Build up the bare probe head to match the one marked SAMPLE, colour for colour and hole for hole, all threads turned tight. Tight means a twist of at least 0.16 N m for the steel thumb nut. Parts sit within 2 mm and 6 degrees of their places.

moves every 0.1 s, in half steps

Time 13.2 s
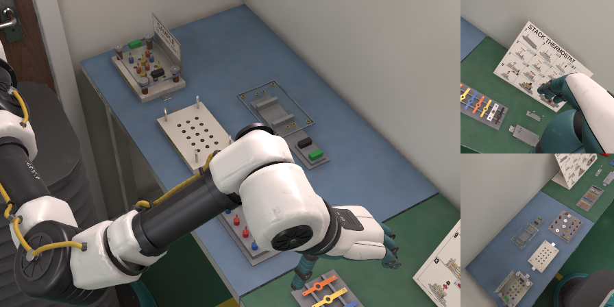C548 R536683371500600500588500547096t515488623i521606624m504606625r487607622l472604602e449676368

R497498503
R497492503
R494480501e512502507
R494462501e526502516
R497448503e544502531
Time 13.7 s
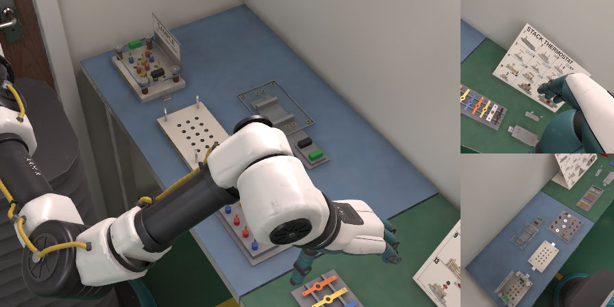C548 R536678371500600500588500547096t515488623i521606624m504606625r487607622l472604602e451676369

R499436504e553488541
R499438506e541474535
R499446504e521462520
R499450502e511456510
R498452500e503454503
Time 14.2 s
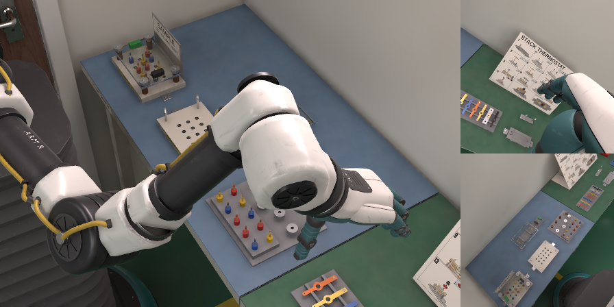C548 R536664371500600500588500547096t515488623i521606624m504606625r487607622l472604602e459669375

R497454503e498452499
R497462503e484450485
R499476504e480460484
R499490502e488480491
Re498498499
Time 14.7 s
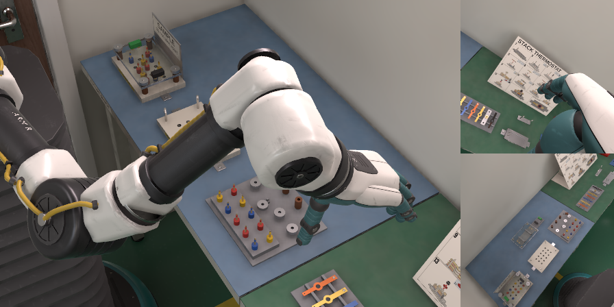C548 R536658371500600500588500547096t515488623i521606624m504606625r487607622l472604602e456659373

hold
hold
hold
B500500501
B496500507
B489500520
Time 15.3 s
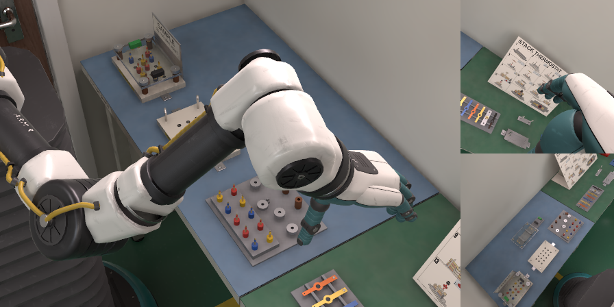C548 R537659372500600500588500547096t515488623i521606624m504606625r487607622l472604602e456659373

B480499535
B473498548
B467497558
B463497566
B459496573
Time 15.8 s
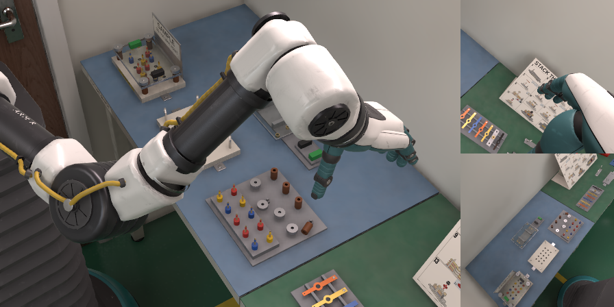C548 R541658394500600500578500563096t515488623i521606624m504606625r487607622l472604602e461659381

B458496575
B459496574
B461497571
B465497563
B471497553
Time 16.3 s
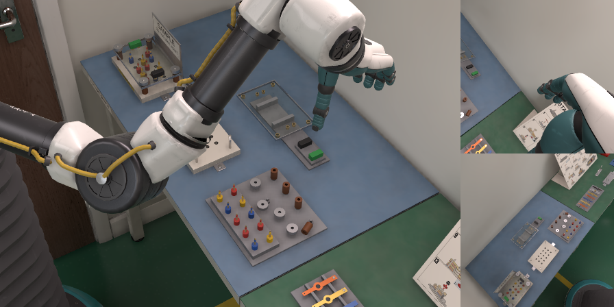C548 R540658426500600500559500581096t515488623i521606624m504606625r487607622l472604602e467660393

B477498542
B484499530
B492500515
hold
hold
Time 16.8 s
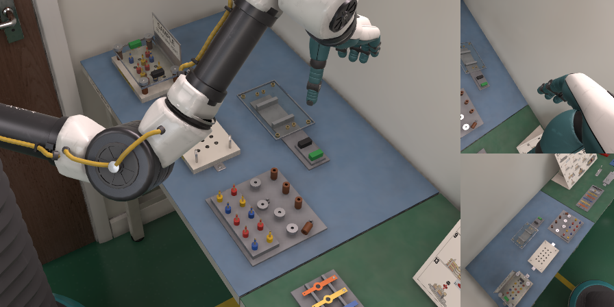C548 R538659437500600500551500586096t515488623i521606624m504606625r487607622l472604602e468660398

hold
hold
hold
hold
R495502505500498500500
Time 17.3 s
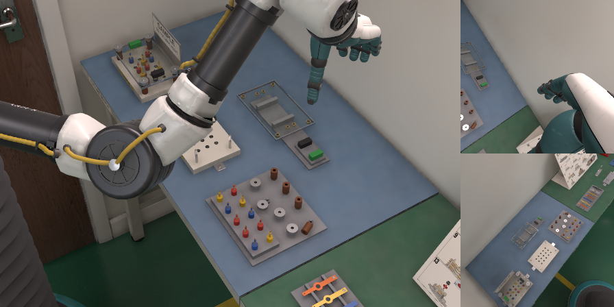C548 R538659437500600500551500586096t515488623i521606624m504606625r487607622l472604602e468660397

R499522523498492499500
R503554549496482499500
R506594577496472499500
R503630600496462499500
R492662613496454499500
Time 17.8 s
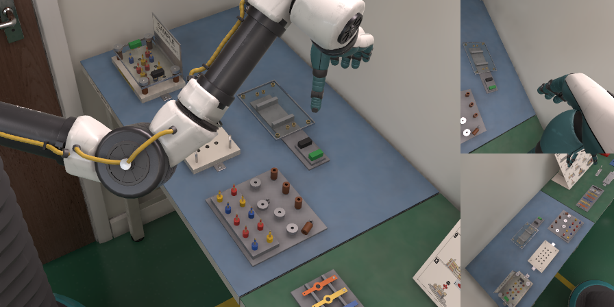C548 R539672448500600498539502592096t515488623i521606624m504606625r487607622l472604602e469667404

R479686618496452499500
R461702612500452500500
R444710602502454501500
R431700584504458501500
R429676564504464501500
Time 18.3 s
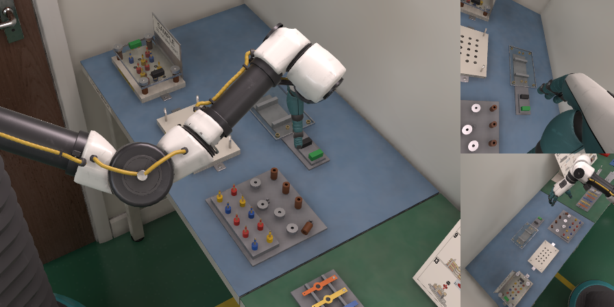C548 R530724476501600497496503600096t515488623i521606624m504606625r487607622l472604602e465690416

R433646547504472501500
R445604529504480501500
R464558515
R482520504502496501500
R494500501
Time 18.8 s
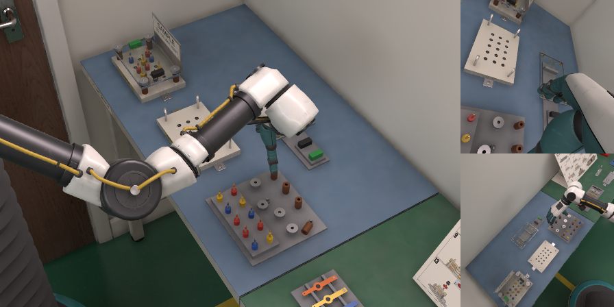C548 R519748484500600500481500598096t515488623i521606624m504606625r487607622l472604602e459702419

hold
hold
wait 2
R498494499
R496492499
R496490499
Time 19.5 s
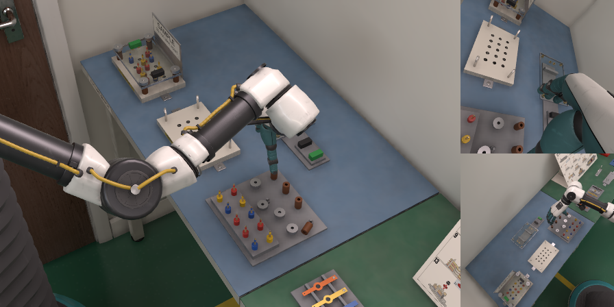C548 R519748484500600500481500598096t515488623i521606624m504606625r487607622l472604602e459702419

hold
hold
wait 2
Ri499500500m500490500r500497501
Ri497500500m500466493r500476499l501488505
Ri495500500m501445471r501442481l504457504
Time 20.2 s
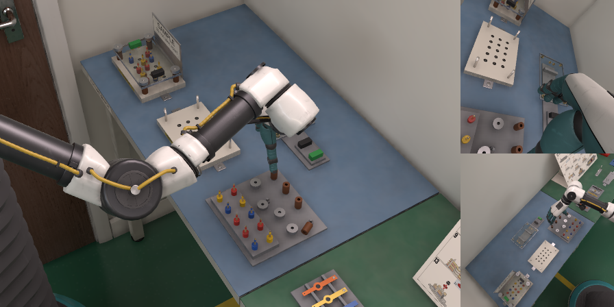C548 R519747484500600500481500598096t515488623i520606624m504594625r487600623l472602603e459701418

Ri495500500m502450457r502439455l507437481
Rm502472461r503460449l506449456
Rm501491479l503476456
Rm501498492l501498474
Rm500499494l500500494
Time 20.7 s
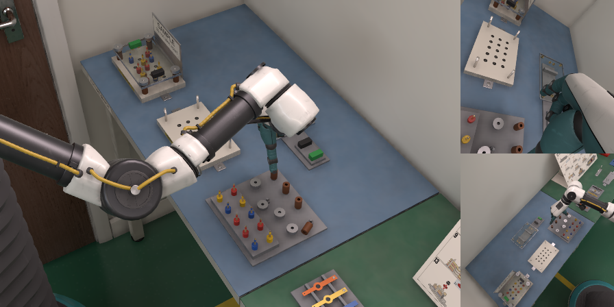C548 R519747484500600500481500598072t515488623i515605624m506544579r490539570l479538563e459701418

Rr500501496l500501497
Rm500500497l500500498
hold
hold
hold
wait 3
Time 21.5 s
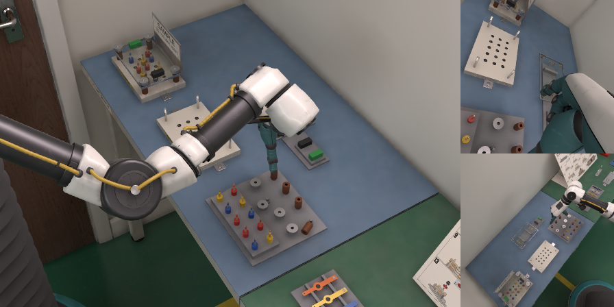C548 R519747484500600500481500598072t515488623i515605624m506543574r490540566l479539560e459701418

R485506489500512498500t500506502i500488502
R472516478500526498500t500512502i500483502
R459526466500540500500t500511501i500484501
R455526465500550500500t500511500i500489500
R452528464500556500500t500509499i500489500
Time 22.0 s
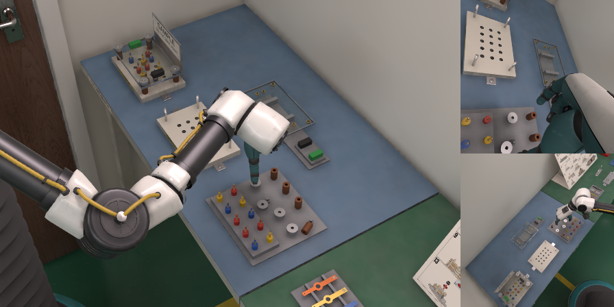C548 R512753477500600499510501600048t515502625i515586626m506543574r490540566l479539560e455700400

R451528468500558500500t500510500i500488500
R451530468502558500500t500511500i500489500
R451534468502556500500t500512500i500488500
R449536465502556501500t500510500i500487500
R456536469500548502500t500509500i500489500
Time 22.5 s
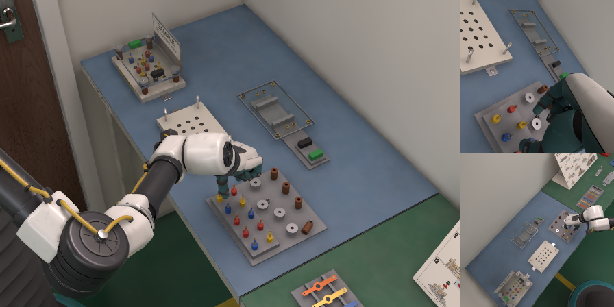C548 R501761469500600500554500584023t515518625i515567626m506543574r490540566l479539560e450693381

R470536478500532500500t500510500
R486526491500518500500t500510500
R493514497t500502500i500498500
Rt501510497i502488496m500500498r500500499l500501499
Rt500505500i500500499m499500500r499500500l500501500
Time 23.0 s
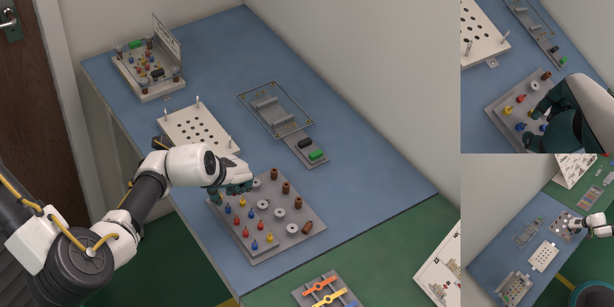C548 R498766467500600500563500578010t515527624i516560625m506544574r490540566l479539560e444699379

Rt500511497i501492497m500500499r500500499l500500499
Rt501517495i502487495m500500497r500500497l501500497
Rt502521492i504480492
R500498502t500498501i499504502m500500501r500500501l500500501
R501498504t499491503i497513504m500500503r500500502l500500502
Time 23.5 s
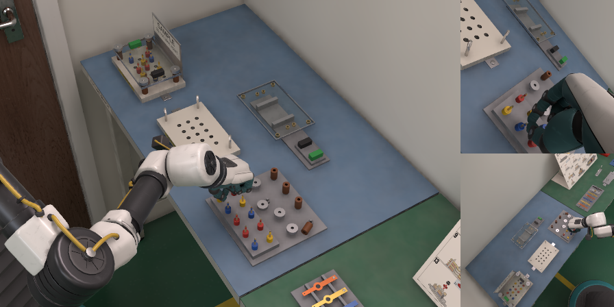C548 R498766467500600500563500578000t516540621i520550622m506543571r490540563l479539557e444699379

hold
R499498502r500500501l500500501
Rr500500501
hold
R499500502t500498500i500503500
R503510503t500498500
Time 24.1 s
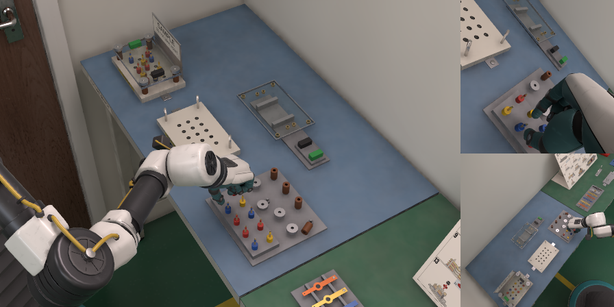C548 R498766467500600500563500578007t515531624i515563626m506544574r490540566l478539560e444700380

R505524503
R503538503
R499544502
R499538502
R498528500
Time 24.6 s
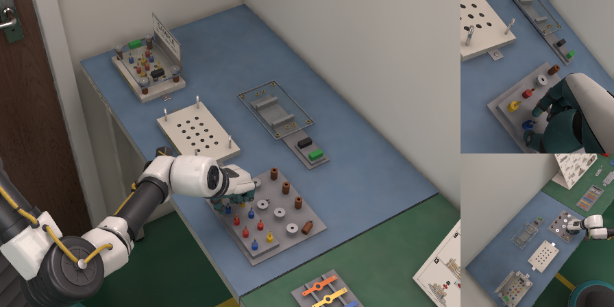C548 R499775467500600500563500578010t515529624i515565626m506544574r490540566l478539560e438710384

R499512502
R498504500
hold
hold
Rt500501500i500498500
Rt500505500i500495500
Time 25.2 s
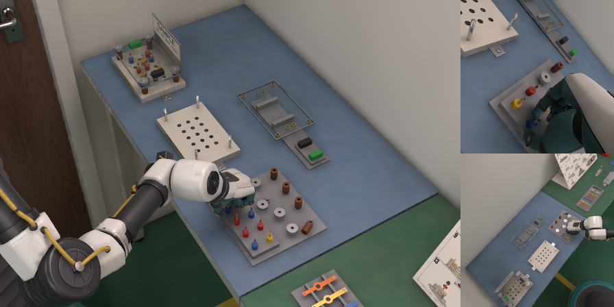C548 R499777467500600500563500578009t515530624i516564626m506544574r490540566l478539560e436712385

Ri500495500
Ri500494500
Rt500504500i501494500
Ri500499500
Rt500501500i500496499
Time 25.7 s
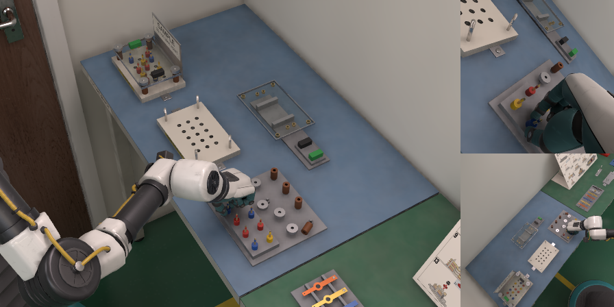C548 R499777467500600500563500578002t515534625i516559626m506544574r490540566l478539560e436712385

Rt501504498i501492497m500500499r500500499l501500499
Rt501509497i502488496m500500497r500500497l501500497
Rt501511496i502487495
Ri502488496m500500497r500500497
R498484500m500500497r500500497l501500498
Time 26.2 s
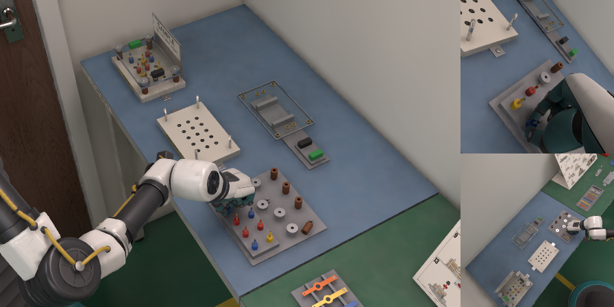C548 R499777467500600500563500578001t515535624i516557625m506544571r490540563l479539557e436712385

R498462500m500500497l501501498
R494438510m500500497r500500497l501501498
R492420527500502500500m500500497r500500497l500500498
R486432553500504500500
R480460581500508500500t502511497m500500497r500501497l500500498
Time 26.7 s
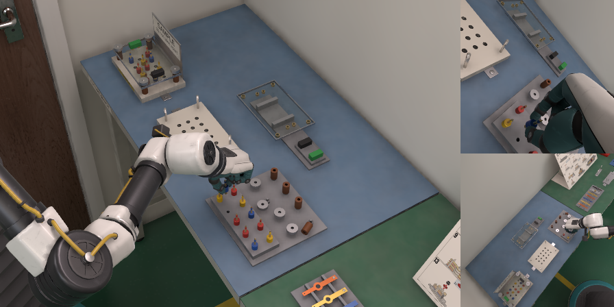C548 R497763474500600500565500576001t515534624i516557625m506544567r490540559l479540554e442706384

R473488601500510500500
R469498614500512500500
R468498616498514500500i502489496m500501498r499501499l500501499
R468498616498514500500
R467498615500514498500
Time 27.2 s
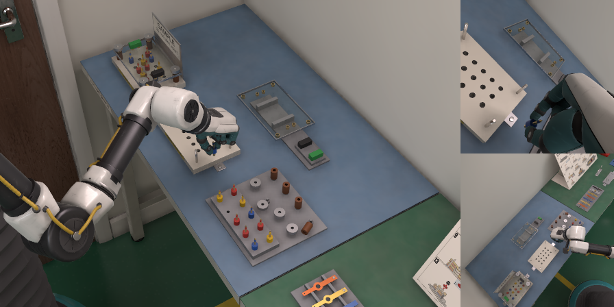C548 R491763498500600500572501570002t515534624i516557625m507545564r490541557l479541552e426731418

R468498616500514498500m500500499r500502499l500501499
R467498615500514498500
R467496615500512500500
R470506606502512500500
R474526590501510498500
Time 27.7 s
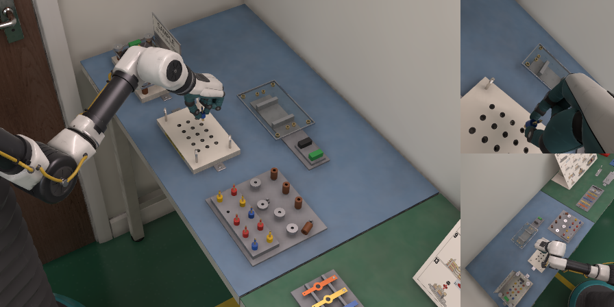C548 R484763526500600500579500562002t515534624i516557625m507545563r490543556l478542551e413731452

R482546562
R490552529
R496540507
hold
R498504499
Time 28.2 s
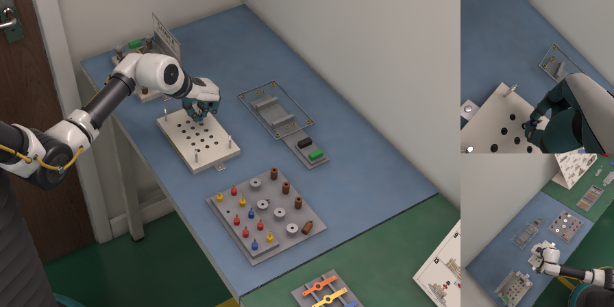C548 R482774534501600500580500559002t515534624i516557625m507545563r490543556l478542551e410729458

R498496499500500500500
hold
hold
hold
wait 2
R497496497
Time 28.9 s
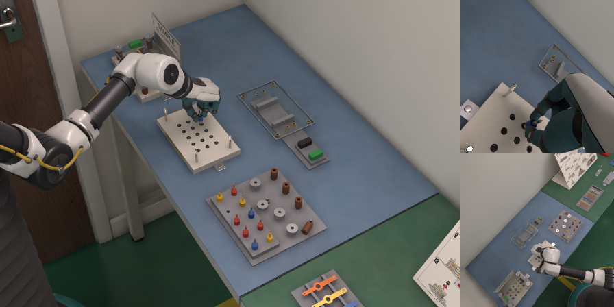C548 R482774534500600500580500559002t515534624i516557625m507545563r490543556l478542551e410729458

hold
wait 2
R498498500
R500502502
R500506502
R500506502
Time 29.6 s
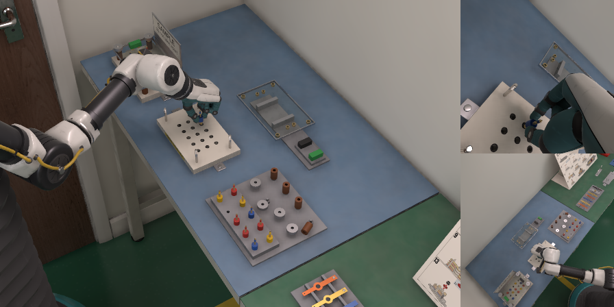C548 R482775534500600500580500559002t515534624i516557625m507545563r490543556l478542551e411729458

R498506500
R498508500t503512497
R498510499
R498508499
R498504499
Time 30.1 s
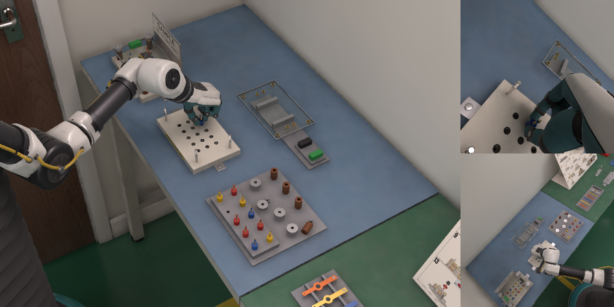C548 R482777534500600500580500559002t516535624i516557626m507545563r490543556l478542551e411729458

R498502499
hold
hold
Rt501506498i501494498
Rt500501500i500499500
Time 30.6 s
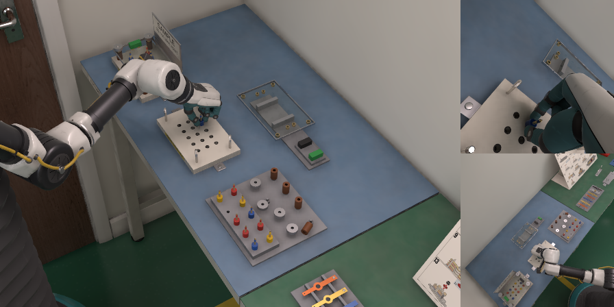C548 R482778534500600500580500559001t516535624i516557626m507545563r490543556l478542551e411729458

Rt500498500i500502500
Rt500496500i499504500
Rt500494500i499507500m500500502r500499502l500499501
Ri499506500m500498504r500498504l500498504
Rt499498500m500499508r500499503l500499503
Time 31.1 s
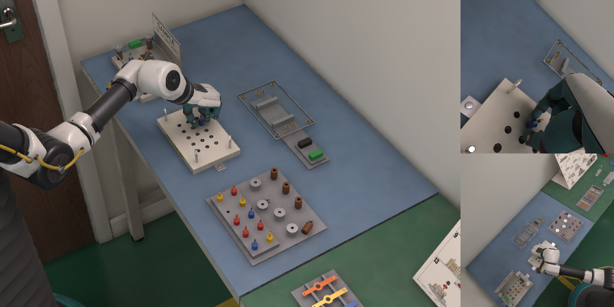C548 R482778534500600500580500559010t516529624i515564626m507545565r490542558l478541552e411729458

Rm500500505r500499506l501499505
R496486501m500500503r500499505
R496468501i500499500m500500502r500500504l500500503
R499446494r500500502l500500502
R502426483500496500500m500500502r500500502l500500502
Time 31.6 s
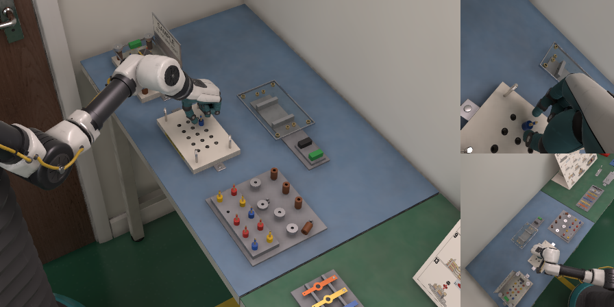C548 R482775534500600500580500559011t515529624i515566626m507544571r490541564l478540557e411729458

R506428457500488500500m499500502
R513454425500474500500m499500502
R519482399500464500500m500500502l501499501
R521492388500458500500m500500502
R521494388500454500500
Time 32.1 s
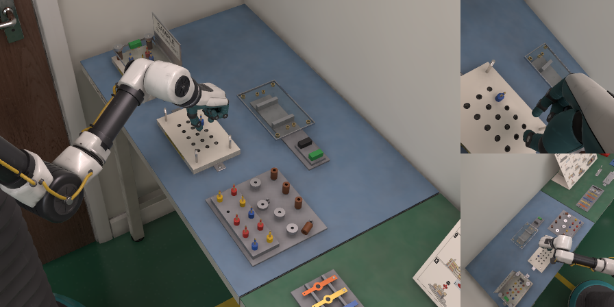C548 R486764516501600500566499575010t515529624i515565626m506543574r490540566l479539560e419733438

R519494391500452500500
R519494391500452500500
R519494391499454502500
R520494393499456502500
R521496396500460502500
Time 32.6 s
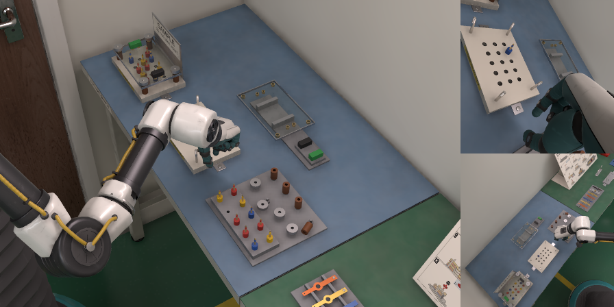C548 R491763489501600499531500595010t515529624i515565626m506543574r490540566l479539560e439718400

R516502412500470502500
R512512438500480502500
R506514466500490500500
R503510487500496500500
hold
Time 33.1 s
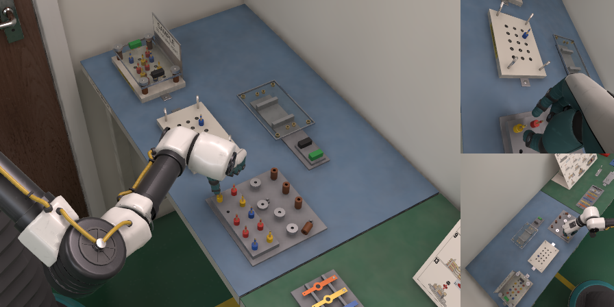C548 R494766475501600500515500599010t515529624i515565626m506543574r490540566l479539560e448701386

hold
hold
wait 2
R497498503
hold
hold
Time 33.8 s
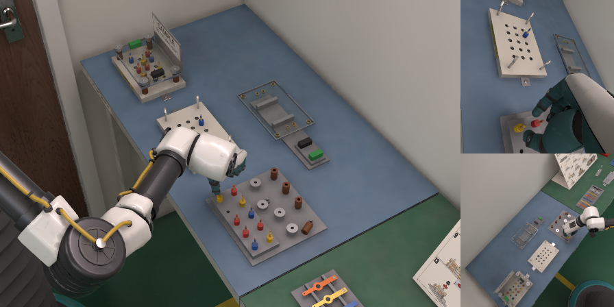C548 R494766475500600500515500599010t515529624i515565626m506543574r490540566l479539560e447702386

R499498502
hold
hold
R500520500
R500542502
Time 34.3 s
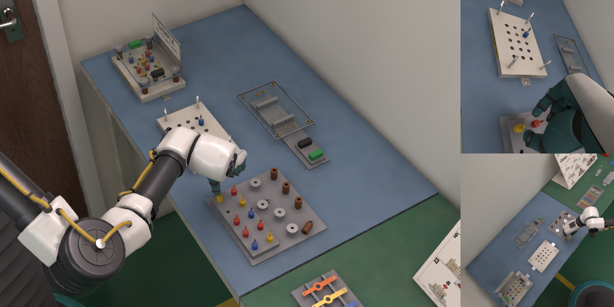C548 R494767475500600500515500599010t515529624i515565626m506543574r490540566l479539560e447703387

R499554502
R499548502500500500500
R499528502
R498510500
hold
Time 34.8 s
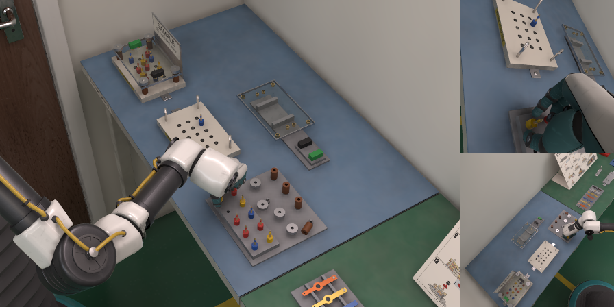C548 R494777475500600500515500599010t515529624i515565626m506543574r490540566l479539560e442712392

hold
Rt500505500i500493500
hold
Rt500505500i501493500
Rt500505500i501493500
Rt500502500i500498499
